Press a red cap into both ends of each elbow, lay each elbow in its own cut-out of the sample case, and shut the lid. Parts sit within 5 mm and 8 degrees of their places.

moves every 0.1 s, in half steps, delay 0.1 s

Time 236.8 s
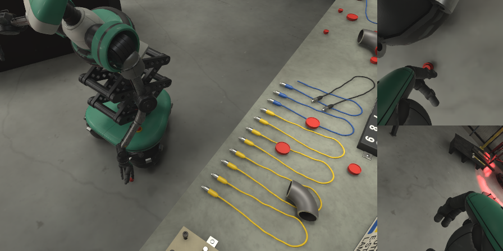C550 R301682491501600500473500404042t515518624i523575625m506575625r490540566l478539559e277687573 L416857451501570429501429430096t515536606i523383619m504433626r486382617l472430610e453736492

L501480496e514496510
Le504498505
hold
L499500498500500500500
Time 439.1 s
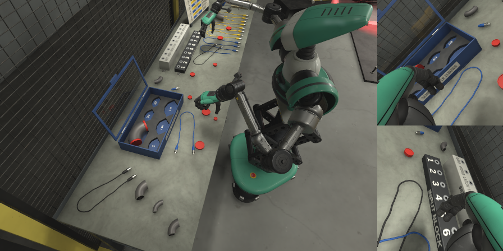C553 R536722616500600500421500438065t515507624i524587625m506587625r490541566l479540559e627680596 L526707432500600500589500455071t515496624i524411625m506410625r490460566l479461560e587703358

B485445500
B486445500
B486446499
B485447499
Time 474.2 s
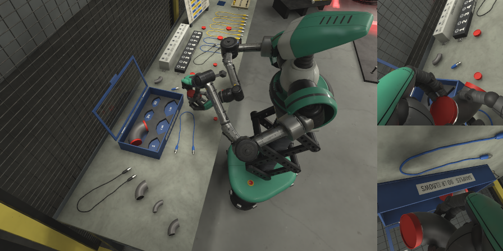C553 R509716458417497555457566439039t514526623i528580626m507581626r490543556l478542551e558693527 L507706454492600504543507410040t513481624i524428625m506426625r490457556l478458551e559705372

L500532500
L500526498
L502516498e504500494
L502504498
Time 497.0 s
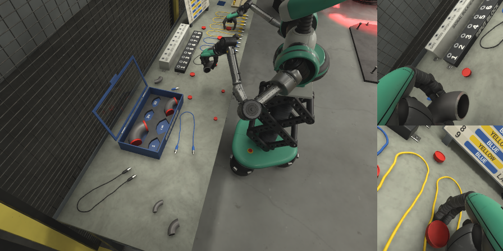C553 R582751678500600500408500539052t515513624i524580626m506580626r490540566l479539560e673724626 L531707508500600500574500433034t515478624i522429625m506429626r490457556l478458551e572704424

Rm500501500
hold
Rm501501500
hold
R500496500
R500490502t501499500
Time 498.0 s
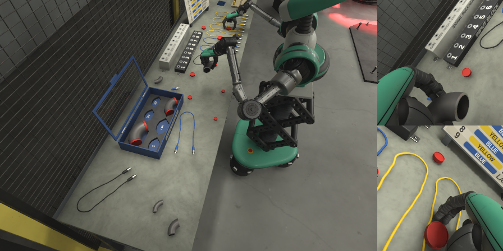C553 R582750678500600500408500539053t515513624i524580626m507581625r490540566l479539560e673724626 L531707508500600500574500433034t514478624i522429625m506429626r490457556l478458551e572704424

Rt500505500i500495500m500495500 L500500508502496494500
R502500500 L500502518506492488500
Ri500495500m500495500 L500506532510488478500
Rt499504500i500494500m500495500 L500508542512484470500
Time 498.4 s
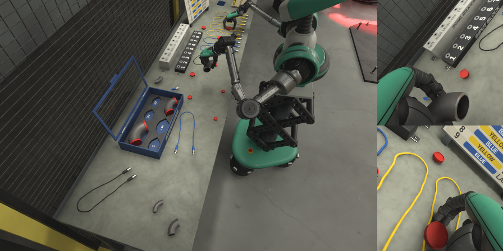C553 R582750678500600500408500539044t516517624i524576626m507576625r490540566l479539560e673724626 L531708511509600504578496437034t514478624i522429625m506428626r490457556l478458551e570706428

Rt499504500m500495500 L498510548514480466500
Rt500504500i500494500m500495500 L498512550514480466500
Rt500499500i500497500m500499500 L500514548514480466500
Rt501505499i500497499m499498499r500500499l500500499 L500512548516480466500
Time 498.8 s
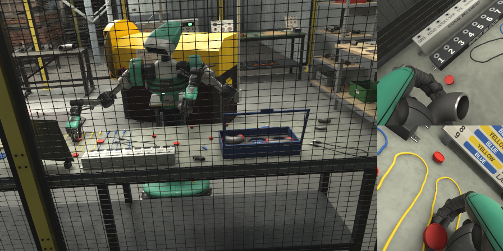C524 R320696673500600500491500400038t515518625i524571626m507572626r490540566l479539560e342670776 L484657673474593526524480595034t513478624i522429625m506428626r490457556l478458551e554655732

Rt501511498i499496499m499496498r500500497l500500498 L454512485527480526500
R500496500t501516497i499494498m500494498l501500497 L454512485527480526500
R500486500r500500497 L454514485528480524500t505462485
R500472500i499493498m500493498r500500497l501501497 L454514485528478524500
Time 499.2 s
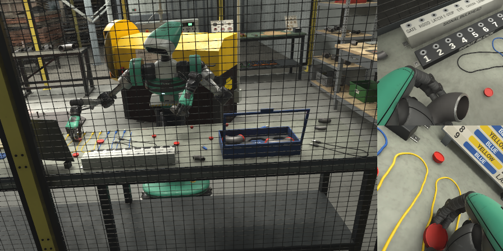C524 R320696673500600500491500400036t515520624i524570625m506571625r490540563l479539557e342670776 L474659671455581538516466593034t513477624i522429625m506428626r490457556l478458551e548658729

R502450501r500500497 L454514487527478526500
R508432501500498500500i499493499r500500497l500500498 L454514487527480526500
R527424500499496497500t501515497r500500497l500500498 L454516487528480524500
R551428498497494495500 L454516487528480524500
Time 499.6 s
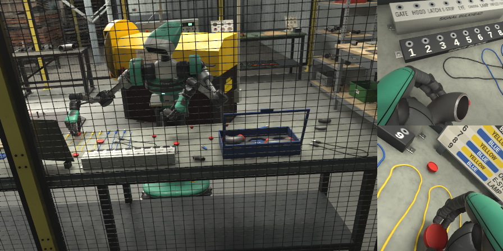C524 R323682673500600499493499400036t515520624i524570625m506571625r491540560l479539554e339666774 L462662668434560545510447584034t513477624i522429625m506428626r490457556l478458551e539664727

R583440498496492492500r500501498l500501498 L455514490525480525500
R604448496496490492500 L457514490524480523500
R617456496494488492500 L467510491520484517500t506462485i499521494
R621458495495486490500r499501499l500501499 L478508495515490513500
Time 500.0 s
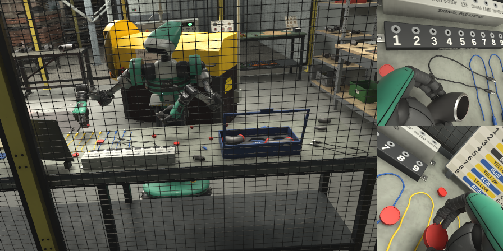C524 R340672672504600497498497400035t515520624i524570625m506571625r491541558l479540552e339666772 L453664666421541545509435575034t513477624i522429625m506428626r490457556l478458551e534668728

R621460495495486490500 L490502499
R621460495495488490500
R621460495495488490500r500501499l500501499
R621460495493486489500
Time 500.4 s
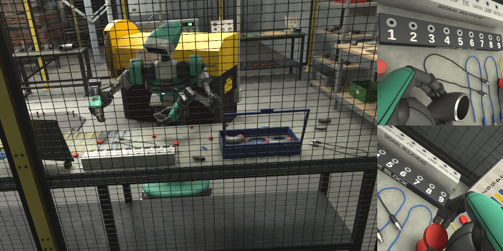C524 R370663671512599494508493401035t515520624i524570625m506571625r490542557l478541551e341666764 L451665665418536544509432572034t513477624i524429626m507428626r490457556l478458551e532669728

R621460495493486489500
R620460495495488490500
R620458495495488490500 Lt507462485m499520492
R621458495493486489500
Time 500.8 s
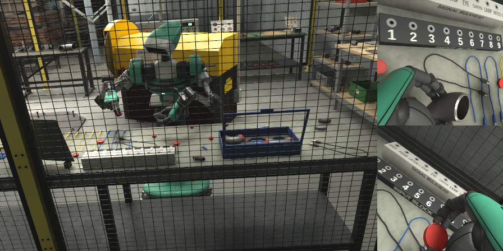C524 R396654669519598491517488402035t515520624i524570625m506571625r490542556l478542551e346665751 L451665665418536544509432573034t514477624i524429626m506428626r490457556l478458551e532669728

R621460495493486489500
R621460495493488489500
R620460495493488489500
R617466496495488490500
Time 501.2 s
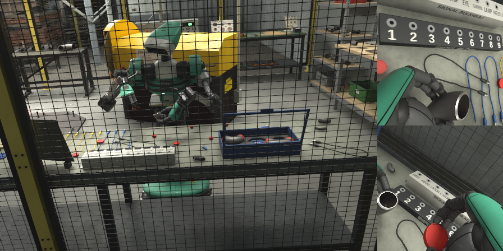C524 R419647668525596489524482404035t515520624i524570625m506571625r490542556l478542551e354665739 L451665665418536544509432573034t515477624i524429626m506428626r490457556l478458551e532669728

R606484497496490492500
R590502496496492492500
R561512495496494494500
R531518495
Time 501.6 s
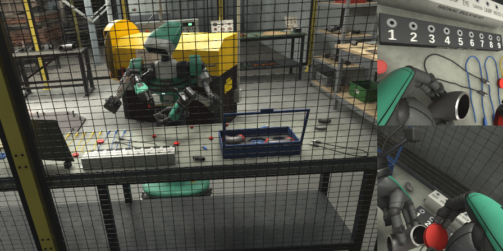C524 R441645666531594488530478407035t515520624i524570625m506571625r490542556l478542551e368665728 L451665665418536544509432573034t515477624i524429626m506428626r490457556l478458551e532669728

R511512499
R502504501
hold
hold
R501504498501500498500
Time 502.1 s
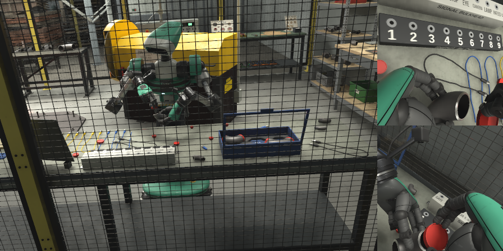C524 R442647666532594488530478407035t515520624i524570625m506571625r490542556l478542551e368666729 L451665665418536544509432573034t515477624i524429626m506428626r490457556l478458551e532669728

R502512494499500496500
R503520490499498496500
R503526490499498496500
R504522493501500496500
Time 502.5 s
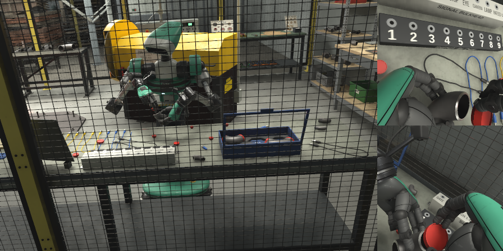C524 R443649664534593488530477407035t515520624i524570625m506571625r490542556l478542551e368667730 L451665665418536544509432573034t515477624i524429626m506428626r490457556l478458551e532669728

R503516497
R504510499
R503510499
R503508499
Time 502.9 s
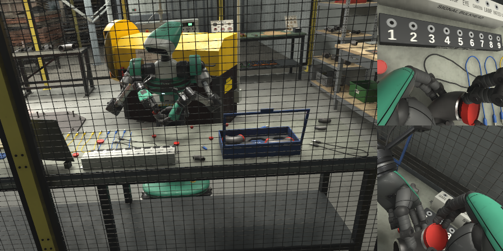C524 R444654663535593488530477407035t515520624i524570625m506571625r490542556l478542551e368670732 L451665665418536544509432573034t515477624i524429626m506428626r490457556l478458551e532669728

R502504501
hold
hold
Rt501523495i499488497m500490497r500501500l500500501
R502502501t502531490i498484495m500485495
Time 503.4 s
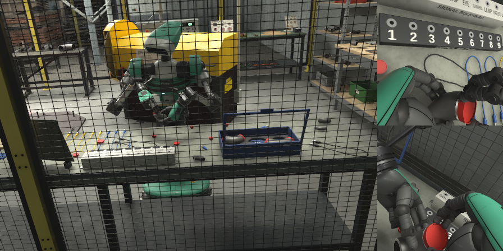C524 R444655663535593488530477407035t515520624i524570625m506571625r490542556l478542551e368670732 L451665665418536544509432573034t515477624i524429626m506428626r490457556l478458551e532669728

R504508501t502532490
R506516500t503533490i498483496m499484495
R509526499l500500499
R513536498500500500500
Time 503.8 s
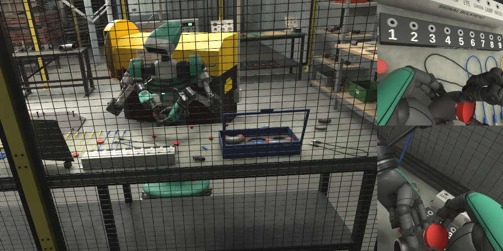C524 R445656663535593488530477407034t513521624i524569625m507571625r490543556l478542552e368670733 L452665665418536544509432572034t515477624i524428626m506428626r490457556l478458551e532669729

R513538498 L496490501499500502500t505465486i497524493
R511534499 Lt504466486i498523493
R508528501
hold
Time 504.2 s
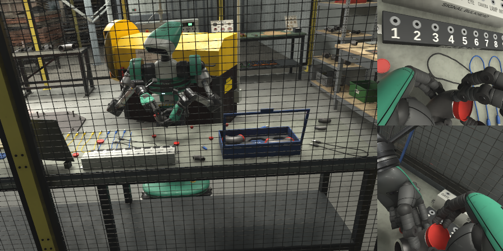C524 R446659662536592487529476408033t513521624i524568625m506571625r490543556l478542551e369672734 L452667665418537544507431572034t513473623i523425626m505424626r490457556l478458551e532670729

R503514503
R499502504
R492486506
R487474506
